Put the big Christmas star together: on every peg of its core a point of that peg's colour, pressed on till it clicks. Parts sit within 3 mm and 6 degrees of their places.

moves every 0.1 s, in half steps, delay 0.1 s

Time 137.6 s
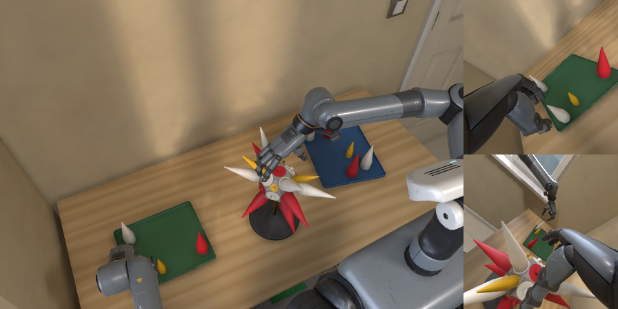C551 R533730424498600500411498455096t517480619i530613620m506615620r485576614e644682434 L424772366500600499531499405044t517483623i526423625m506423624r487460566e477710267

Ri499493503r502464458
hold
Rr500498493
Rr500499494
Rr500500495
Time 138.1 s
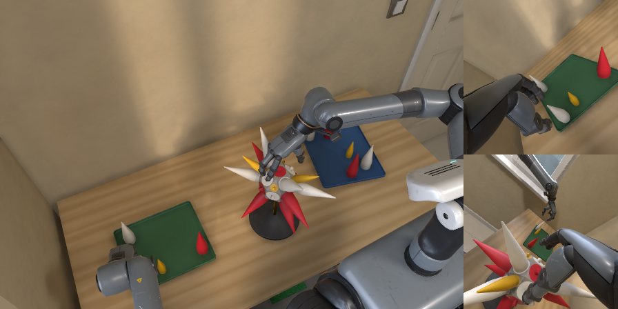C551 R533730424498600500411498455096t517487622i529604624m506607624r487540572e644682434 L424772366500600499531499405044t517483623i526423625m506423624r487460566e477710267

hold
hold
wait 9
R511498527500506500500t500505501i500499500m500498500
R526496558500514500500t500514502i499494501m500492501
R537494586500526500500t500518502i499489501m500487501
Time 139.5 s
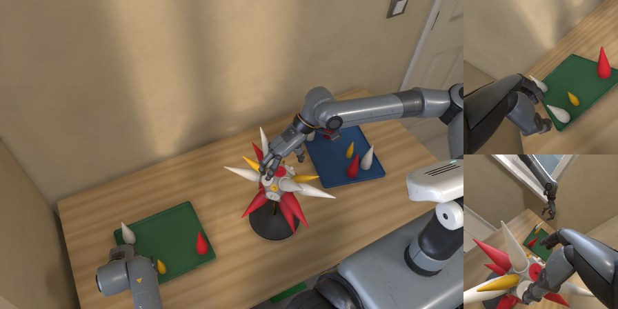C551 R535730429498600500409498458096t517490622i529602625m506606624r487540567e647682434 L424772365500600500531499405044t517483623i526423625m506423624r487460566e477710267

R544496603500536500500t500515501i499491499m500487500
R547500611500544500500t500513500m500489500e539488486
R546502608501550498500i500495499m500489500
R543504605501556498500t500509500i499490500m500488500 L501500498
R542510602500558500500i499488500m500488500
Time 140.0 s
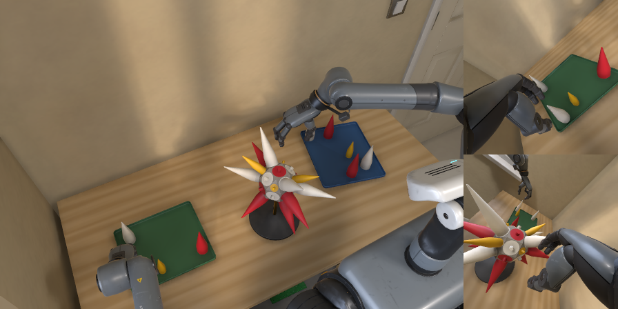C551 R547729457498600500400498497060t517511624i527589625m506587625r487540567e657680430 L424772366500600500531499405044t517483623i526423625m506423624r487460566e477710267

R541514598500558500500i499490500m500495500
R540516595503560499500i500495500m500496500
R539520593503560499500t500505499m500497499r500500499
R537522592502560501500t499500500m500498500e497500501
R535528591500560500500t500499500
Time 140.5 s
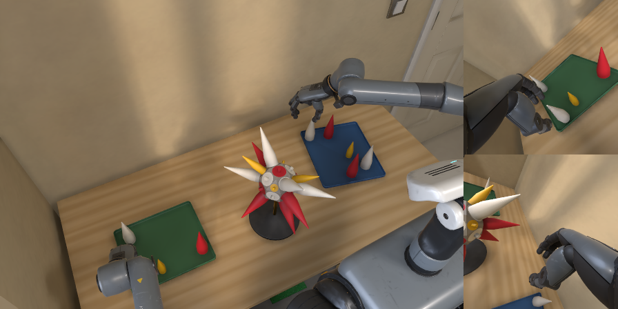C551 R558734484499600500414499550042t517518623i526577625m506577624r487540567e659680429 L424772365500600499531499405044t517483623i526423625m506423624r487460566e477710267

R535534591501560498500t500498500
R538546590503558499500
R536552589503558499500
R535566587503556499500
R530578581503552499500
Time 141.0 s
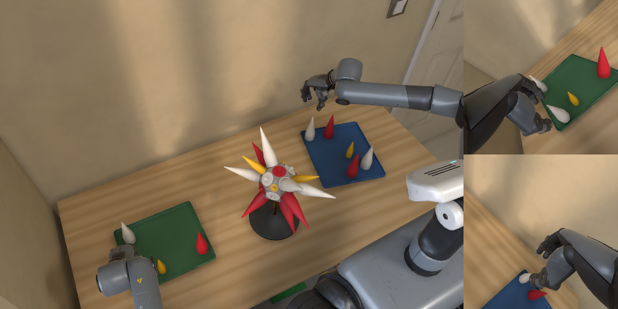C551 R569745509499600500453500589044t517516623i526577625m506577625r487540566e651687433 L424772365500600500531499405044t517483623i526423625m506423624r487460566e477710267

R525592566501544498500e450544516
R518596549503536499500
R509584527503524499500
R503564510502512501500
R499534502502504501500
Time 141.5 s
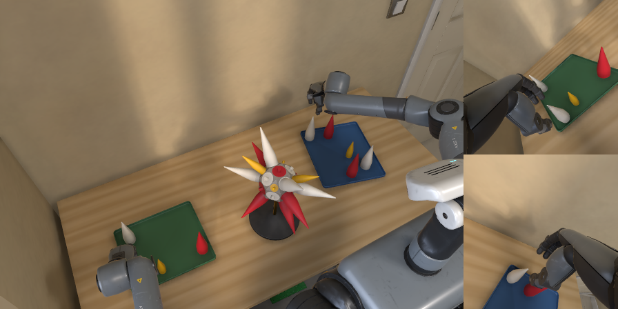C551 R574766522500600499484501599044t517516623i526577625m506577625r487540566e641697435 L424772366500600499531499405044t517483623i526423625m506423624r487460566e477710267

hold
R498500499
hold
hold
hold
hold
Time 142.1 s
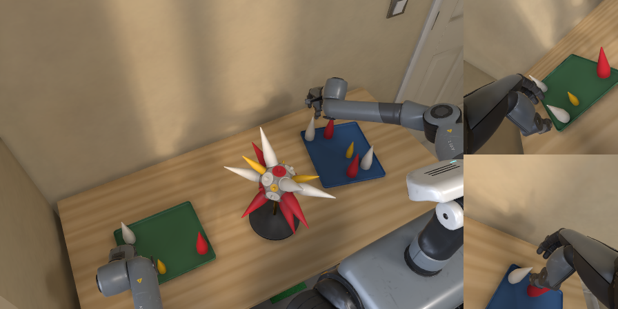C551 R574771523500600500486500599044t517516623i526577625m506577625r487540566e640700435 L424772365500600499531499405044t517483623i526423625m506423624r487460566e477710267

hold
hold
R498500499
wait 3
R500532500t500505500i499494500m500495500 L498528516t500495500i500505500m500505500
R498564499 L497558531502500501500
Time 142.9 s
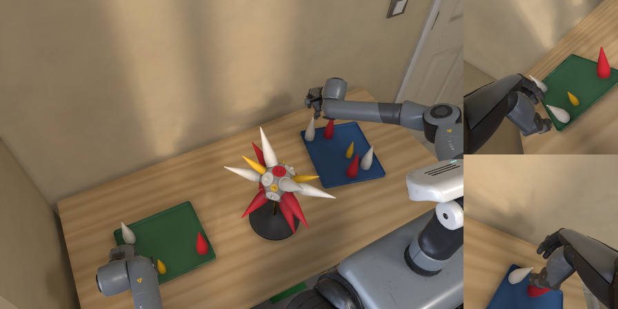C551 R574773523500600500486500599042t517517623i526576625m506576625r487540566e639701435 L424774366500600499531499405042t517483623i526424625m506424624r487460566e476711269

R496584501i499494500m500495500e474540497 L496580528i500505500m500505500
R496584501t500504500i499494500m500494500e472540494 L498592516t500496500i500505500m500505500
R499570497i499494500m500495500 L501578504i500505500m500505500
R501548498t500503500i499494500m500494500 L502554501t500497500i500505500m500505500
R501522498t500504500i499494500m500494500 L503526499t500497500i500505500m500505500
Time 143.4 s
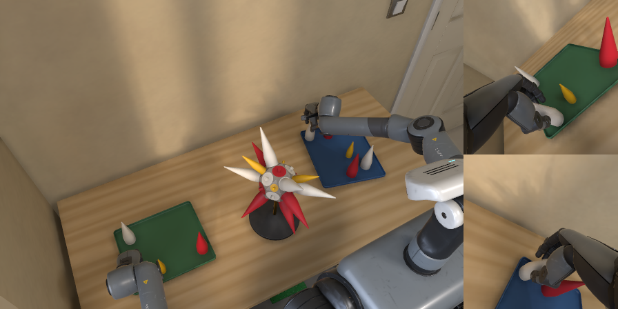C551 R573793523500600500486500599027t517523623i525565625m506567625r487540566e632712434 L423794371500600500531500405028t517476623i525433625m506433624r487460566e476723275

Rt500504500i499494500m500494500 Lt500496500i500505500m500505500
R502500501t500504500i499493499m500497499 Lt500496500i500505500m500505500
Rt500504499i500496499m500497499 Lt500501500i500501500m500505500
Rt501516496i499493497m500493497r500501498 Lt500494499i500503499m500502499
Rt502526492i499489496m500489495r500500497 Lt502482495i499508497m500506496r500500498
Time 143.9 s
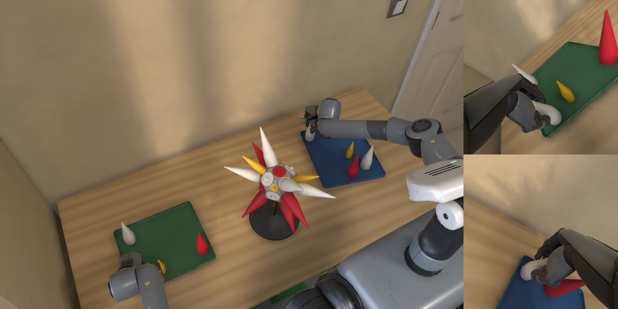C551 R574794522500600500486500599020t517525623i525561625m506563625r487540566e632712434 L423795371500600500531500405023t517476624i525436625m506438625r487460566e477723275

Rt502521494i499491497m500491496r500500497 Lt503473492i499512496m500509495r500500497
Ri499489497m500489496r500500497 Lt502479494i499510497m500508496
Rr500500497 Li499511497m500510496r500500497
Ri499489496r500500497 Lt502479494r500500497
R500496500 L500496500m500511496
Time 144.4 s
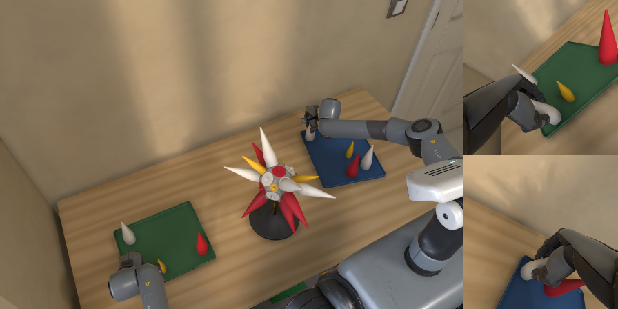C551 R574794522500600500486500599019t516526623i525560625m506563625r487540561e632712434 L423795371500600500531500405020t516473623i525436625m506437624r487460562e477723275

R500474500t503521494r500500497 L500474500t503478493i499512496r500500497
R500446500499500502500 L500446500t503477493i499513496
R502416494492502505500 L499416497501502503500m500511495r500499497
R502396488483502513500r500501499e533438510 L501394496507506505500
R504396482471502521500t503522493m500489495 L514384497517516511500t504475491i499514495m500512494r500499498
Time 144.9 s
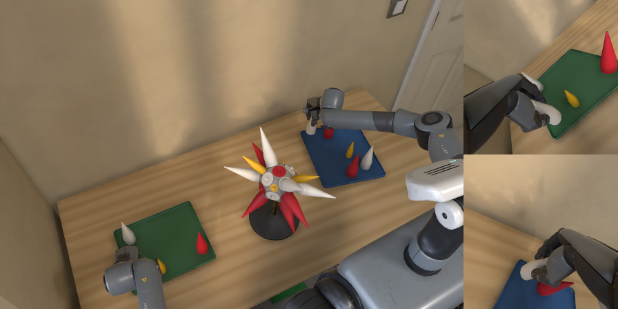C551 R573777521495600494487505599019t517526623i525560625m506562625r487541558e639703435 L423778371498600503529503404020t516473623i525437625m506437625r487459558e476714271

R503408475459502530500t503525492i499488495m500488494r500501499 L529392496526526516500t504472490i499515495m500513494r500499499
R490426456453498536500t503527491i499486495m500486494r500501499 L558422498533532520500r500499499
R476442438452496540500t503529490r500501499 L580454501536536524500r500499499
R467456426452492540500r500501499 L587476501535536526500m500514494
R461466420452490538500m500486493 L581486499534534523500
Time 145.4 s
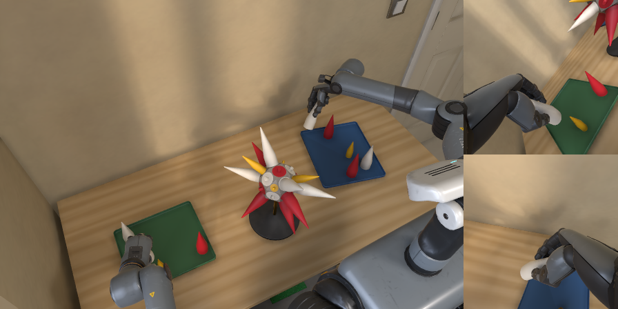C551 R569758507465583456477538590018t517527623i525560625m506563625r486542556e646697434 L440759372484593534496534406020t516473623i525436625m506437625r486458556e489718256

R450482416449488535500 L574494501533532520500
R443494416449486530500e478524503 L567498503533532520500
R442504419449482530500 L565500502533532520500
R445508427449480530500 L567500503533534520500
R450512433449478530500 L573500505534536523500
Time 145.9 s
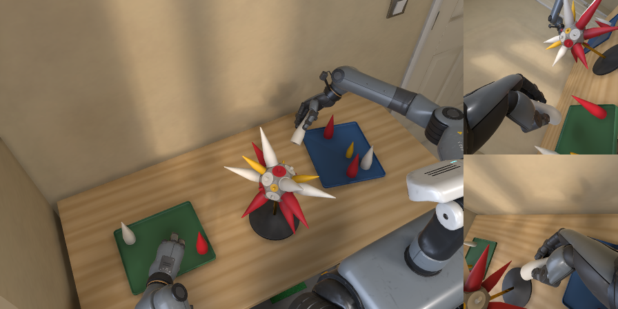C551 R555754486455546424454561564018t517527623i525560625m506563625r486543556e643702435 L457757373482576563464554424020t516473623i525436625m506437625r486457556e503733252

R455512437449478530500 L574500508538538524500
R459510436454480528500 L576502508540540525500
R463508438463482525500 L578502509540540525500e540548536
R473504450477490515500 L579502510540540525500e528538534
R485502465t503525492i499487495m500487494 L583502511540540525500e521534537
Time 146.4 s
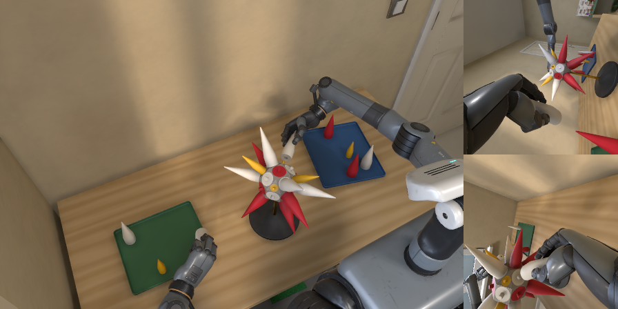C551 R544755468465501406428564527018t517527623i525560625m506563625r486543556e624714433 L477756375494545589430561464020t516473623i525436625m506437625r486457556e519750259

R496500482t503521494i499489496m500488495 L588502515540540525500e514532537
Rt503520494i499490496m500489495 L591502520538540524500
L594502528538540524500
L596502535534538523500
L593502548529530519500e492522546
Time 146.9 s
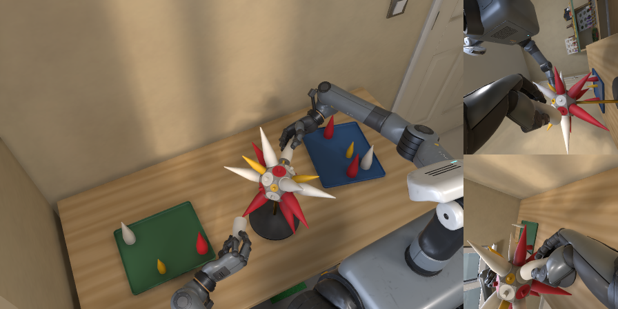C551 R543755465465499406428564526019t517526623i525560625m506563625r486543556e627717432 L505755381525510596412544518020t516473623i525436625m506437625r486457556e523759271

L583500560522524514500e487520548
L558500557514514509500e486518546
L534500548505506504500
L513500528
hold
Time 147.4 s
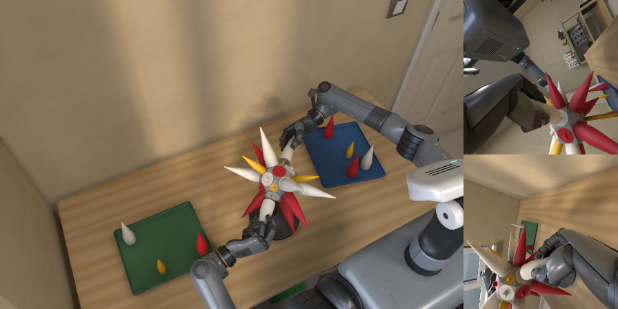C551 R543755465465499406428564526019t517526623i525560625m506563625r486543556e628717432 L519755394536502593412534533020t516473623i525436625m506437625r486457556e521764282

hold
Lt505473491m500514493
hold
hold
R501500498 L502502501
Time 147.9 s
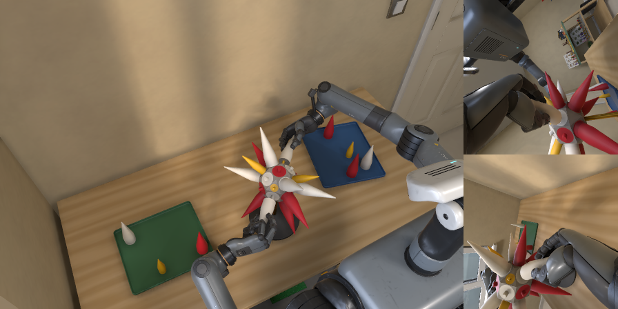C551 R543755465465499406428564526019t517526623i525560625m506563625r486543556e627717432 L519755394535502593412534533020t517473623i525436625m506437625r486457556e521764281

R502498494504498499500 L504504499500502500500
R503496491505498498500 L506506502503504499500
R502496488503500499500 L506504506
R498500489 L505502510500500500500
R495500490 L505500510
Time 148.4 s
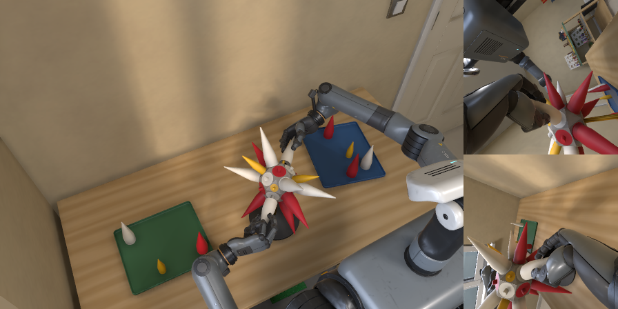C551 R543755463465502406429564528019t517526623i525560625m506563625r486543556e632717432 L520756395537501593413534534020t518473623i525436625m506437625r486457556e521764283

R496500488 L505498510
R498500489 L503498510
R497498490t501520494i499490497 L503500510
R495498490e506494502 L505500510
R496500488 L505500510
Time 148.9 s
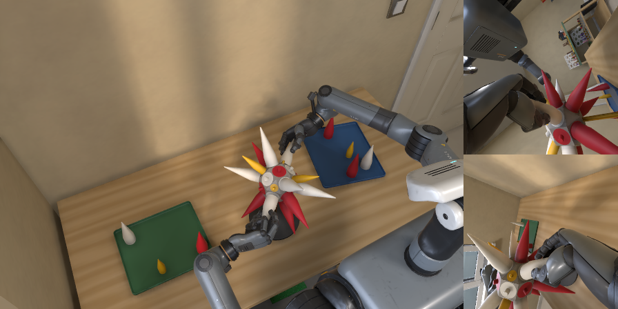C551 R542755460465502406429564527019t517527623i525561625m506563625r486543556e634716432 L521756398537501593413534534020t518473623i525436625m506437625r486457556e520765285

R496500488 L505500510
R498500489 L505500510
R497500486t502521494i499489496m500488495 L505498510
R493500483t502524492i499488495m500487494 L507498515t502473491
R490500480t502527491i499486495m500485494 L508500520
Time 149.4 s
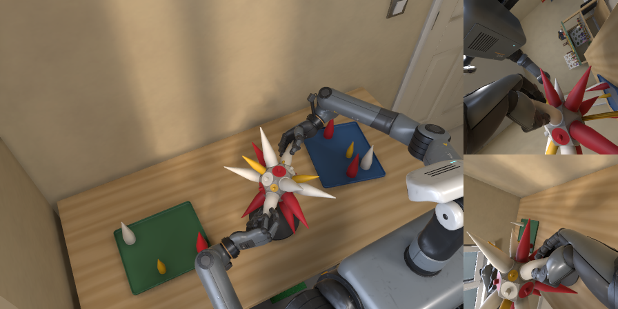C551 R542755458465502406429564528019t517527623i525560625m506563625r486543556e636716432 L522756400537501593413534534020t518473623i525436625m506437624r486457556e520765286

R502500501500500500500t503528490m500485493 L500500500
R501500503i499485495m500485494
R500500500500500500500
hold
hold
hold
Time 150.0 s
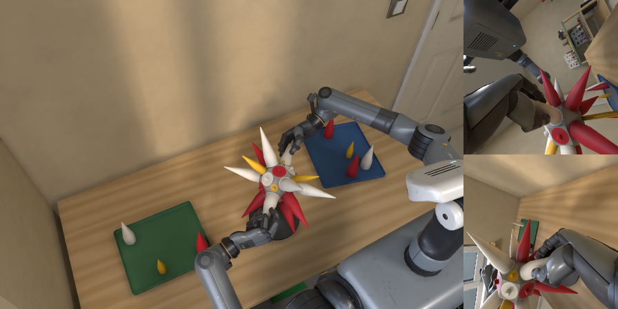C551 R541755459465502406429564528018t517527623i525560625m506563625r486543556e636716432 L522756400537501593413534534020t517473623i525436625m506437624r486457556e520765286

R503500503499498502500t503526491i499486495m500486494 L501498498
R504500506t502520494i499489496m500489495 L500498494
R504500508t502521494
Rt502524492i499487495m500488494
Rt503527491i499486495m500486494
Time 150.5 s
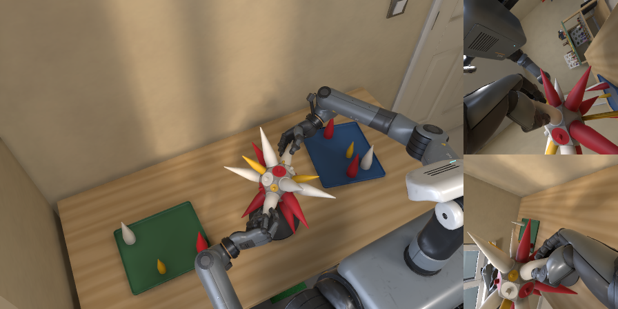C551 R541755459466502406428564527018t517526623i525560625m506562625r486543556e634717432 L522756399537501593413534534020t517473623i525437625m506438624r486457556e520765286

Rt503528490i499485494m500486493 Lt502472490
R504500506t502522493i499489496m500489495 Lt502478493i499511496m500509496
R503500503t500507499i500496499m500496499 L501498498t500492498i500504499m500503499
R504500501t500499500i500501500m500501500 Lt500501500i500499500m500499500
R508500513t500499500i500501500m500502500 L495498483492500504500t500501500i500499500m500498500
R514500531t500499500i500502500m500502500 L486496461483500507500t500501500i500498500m500498500
R517498547t500498500i500502500m500503500 L477494434471500511500t500502500i500497500m500497500
R519496554503500497500t500495500i501508500m500506500r500499503 L467494416460500515500t500505500i501493500m500493500r500501503
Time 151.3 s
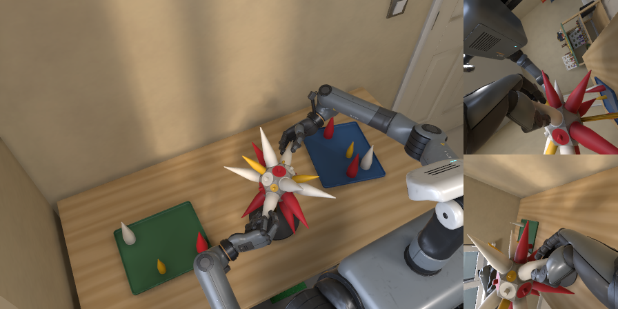C551 R543755462465502406428564528022t517525624i525562625m506564625r486543556e632716432 L520756396537508593412534532023t518475624i525435625m506436624r486457556e519763282

R526488558516506491500t500491500i501513500m500511500r500498506 L452492408455496513500t500509500i501489500m500488500r500501505
R535482562529514485500t500492500i501513500m500510500r500497507 L441490417452488510500t499507500r500500506
R547476557541516481500t500496500r500499506 L429484455448484509500r500501506
R555474548549516475500m500503499r500500504e600444506 L419478501444482507500r500501505
R561478537551512472500r500500503e601436498 L413480534444478507500m500499500r500501504
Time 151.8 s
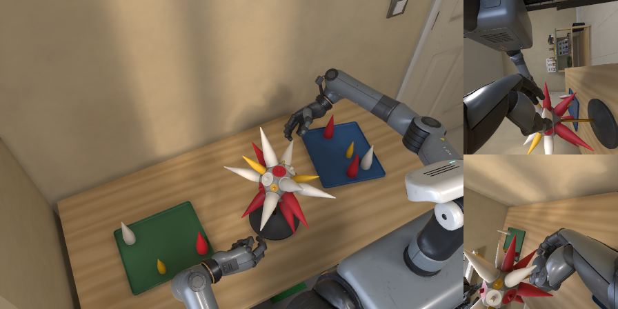C551 R553751479459529414440563550044t517516624i526577625m506576625r487540564e639706435 L503754375525555580406533507044t517484624i526423625m506424624r487459564e505748266

R566480528551508472500r500500502 L418486549444478507500e386442546
R577482517551502471500 L425490556443478505500
R590486505551500471500 L430496558443478505500
R600496489550502473500 L431510560442480507500
R602508475550504473500 L433528563442480507500
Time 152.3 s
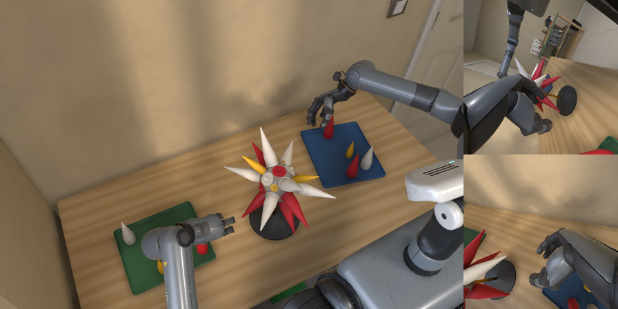C551 R575748485469576442459544580045t517516624i526577625m506577624r487540566e666690427 L482753388508590542406521472045t517484624i526423625m506423624r487459566e476731285

R595520466546502472500 L442552555447480506500
R586528463544498473500 L454572545454484505500
R575538463543492475500 L473574528467490503500
R567548467540484476500 L491562514480494503500
R554556473534478482500 L501536503
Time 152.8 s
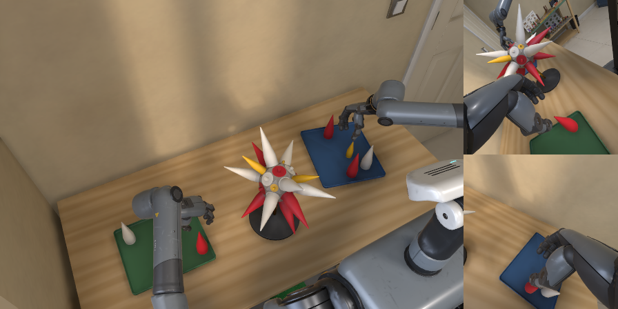C551 R600757478491598481465515593045t517516624i526577625m506577624r487540566e685682411 L468769398501600502411502454045t517484624i526423625m506423624r487459566e470728305

R543560481529478491500
R527554489518484496500
R515544493510492497500
R504524499
hold
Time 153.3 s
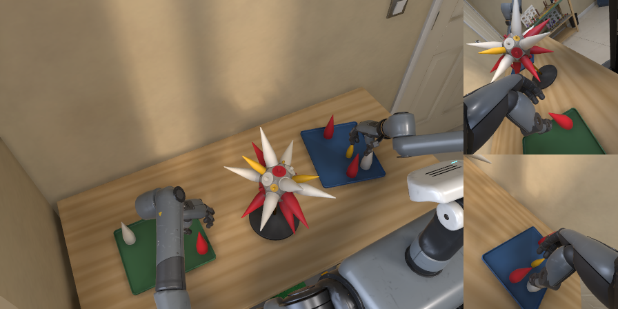C551 R609770475500600500453500588045t517516624i526577625m506577624r487540566e688684408 L469771398500600500412500453045t517484624i526423625m506423624r487459566e470729305

R500500500
hold
hold
hold
hold
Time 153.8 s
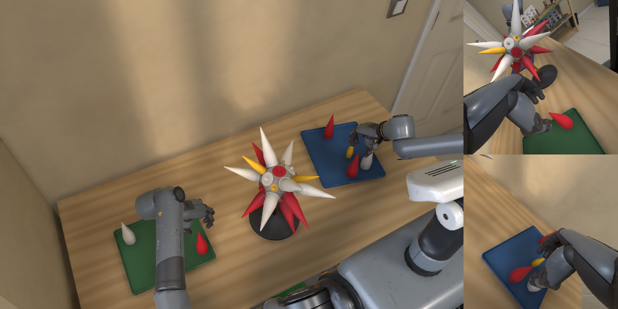C551 R609771475500600500453500588045t517516624i526577625m506577624r487540566e688684408 L469772398500600501412500453045t517484624i526423625m506423624r487459566e470729305

hold
R502500501
R501500503
hold
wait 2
R500532500t500505500i499494499m500495500 L500532500498500499500t500494500i499506500m500505500
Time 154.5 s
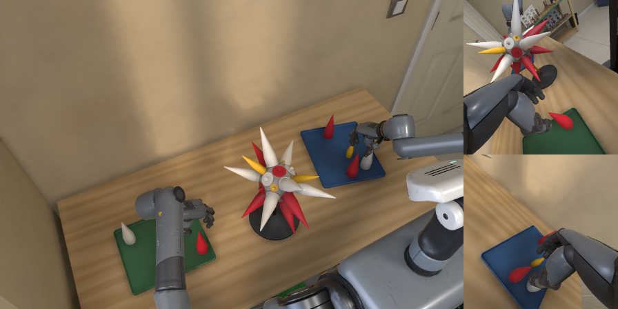C551 R609771475500600500453500588045t517516624i526577625m506577624r487540566e688685408 L469772398500600501412500453045t517484624i526423625m506423624r487459566e470729305

R500564500502500501500 L502566501
R497584501t500505500i499494500 L504586501i499506499
R497586503t500504500i500496500m500496500e484550522 L502586501t500496500i499507499m500505500
R499570502t500504500i500496500m500496500 L502572501t500496500
R500546500t500504500i500495500m500496500 L501550498t500496500m500505500
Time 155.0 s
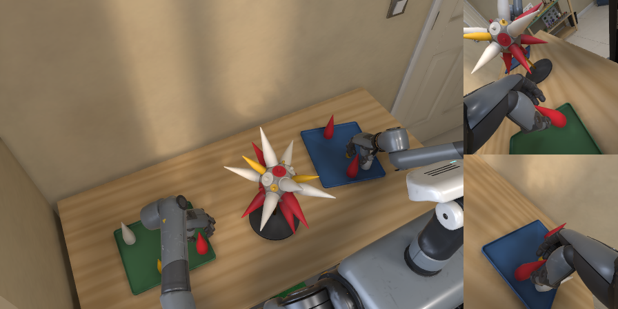C551 R608787476500600500453500588033t517522624i526570625m506572624r487540566e686694412 L469788398501600499412500453032t517478624i526431624m506429624r487459566e473734307

R501524498t500504500i500495500m500496500 L501524498t500495500i500503500m500505500
Rt500505500i500495500m500496500 Lt500495500i500503500m500505500
Rt500500499i500499500m500496500 Lt500498500i500503500m500505500
Rt500499500m500496501 Lt500501500i500498500m500502500
Rm500496501 Lt501488497i500504499m500504498r500500499
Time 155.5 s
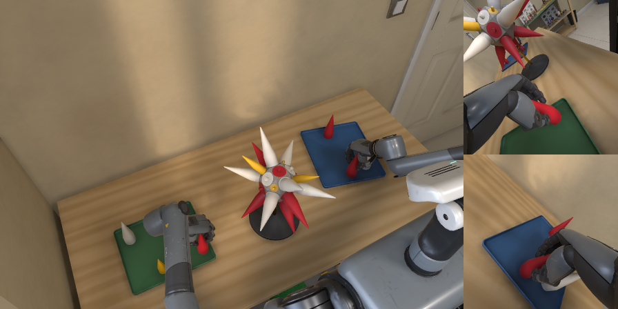C551 R609794476500600500453500588024t517525624i525566625m506566624r487540566e685698413 L469795398500600500412500453023t516474624i525435625m506435625r487459566e474737308

Rm500495500 Lt503476493i499509497m500508496r500500497
Rt500501500m500494500 Li499510497m500509496
Rt500506499i500497500m500497499 Lt502480494r500500497
Rt501514497i500494498m500495497r500500498 Lt502480494i499510497m500510496r500500497
Rt501517496i499493498m500495496r500500497 Li499511497
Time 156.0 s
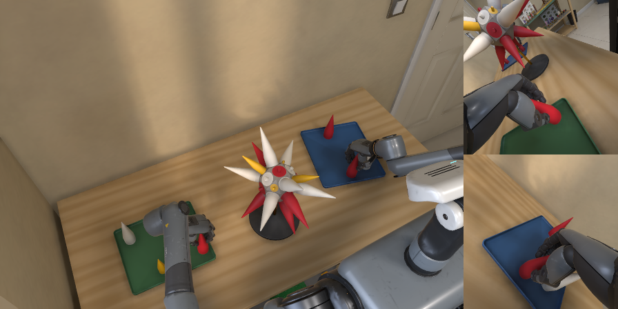C551 R608794476500600500453500588022t517524624i525564625m506561625r487540566e685698413 L469795398500600500412500453020t517472623i525435624m506435625r487459563e474737307

R500496500t502519495i499492498m500492496 L500496500t502479493m500511496r500500497
R500472500t502521494i499491497m500490495r500500497 L500474500t502478493
R499442502i499490497r500500497 L498446499r500500497
R501416503495502502500 L498416499500498494500t503477493i499512497m500512495
R502404501490506505500m500489495r500500497 L498400499500492481500t503477492i499512496r500499498
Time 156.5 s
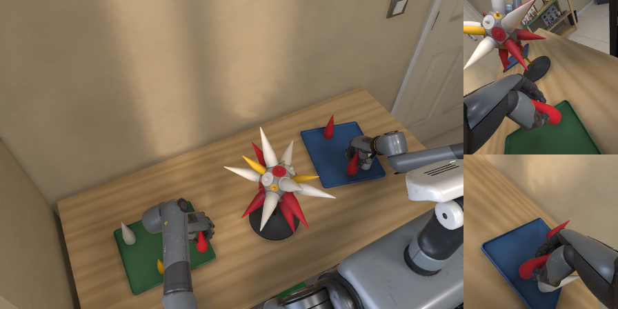C551 R608787476500600501453499588020t516527623i525564625m506562625r487540562e686694412 L469789398500600500412500453020t516472623i525435624m506435625r487459559e473735307

R503410503481512510500t503521494i499490497 L494408498500486464500t504475491i499513496m500513494
R503428503473518516500t503524492i499488496m500487494r500501497 L492426499500482447500t504473490i499514495m500514493r500499499
R497438501467520520500t504526491i499487496m500486494 L493440502500478441500r500499499
R489446494464522523500t504527490i499486495m500485493r500501498 L494450504501476439500r500499499
R479456482458526527500r500501499 L504460508501478439500e511516506
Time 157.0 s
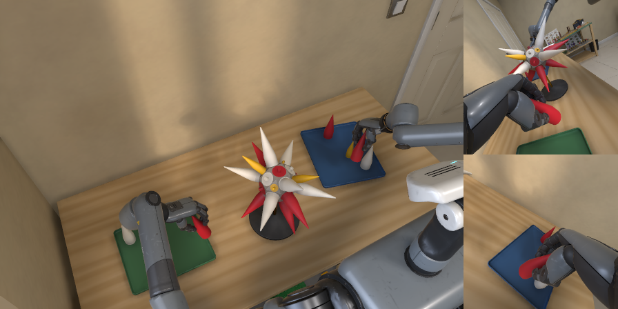C551 R608764476484596479465514593019t516527623i525564625m506562625r487541558e688680407 L469765398540592504428534440020t516471623i525436624m506435625r487458557e472733308

R470468472453528530500t504524493i499487496m500487494r500501499 L513468511501478439500e514522503
R463480467451530531500t504525491m500486493r500501499 L520480516501476439500e522532497
R460490464451530531500t504527491i499486495m500485493 L527490520500476441500
R459498462451532531500t503524492i499487496m500487494 L532496522500478441500
R459502462451532531500t503525491i499486495m500486493 L536500524501476439500
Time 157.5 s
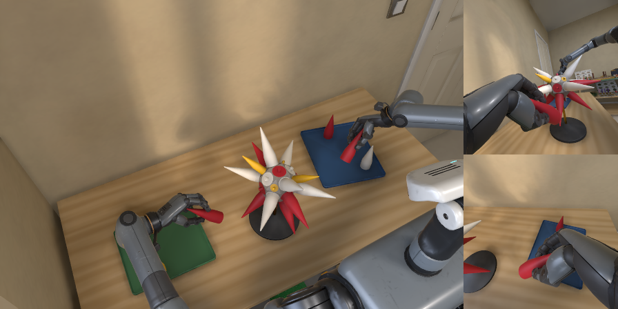C551 R597756466449570451481547586019t516527623i525564625m506561625r486542556e687680409 L476757403581556518471564429020t516471623i525436624m506435625r486457556e479742307

R457502461452530532500t504527491m500485493 L541504523503476439500
R455504460452530532500 L547506523502478441500
R450506456452530532500t504524492i499487496m500487494 L554506526501478445500e579566486
R442504454452530532500t504527491i499486495m500485493 L561506526501480451500e581560487
R433504450456528529500 L559504525501488468500
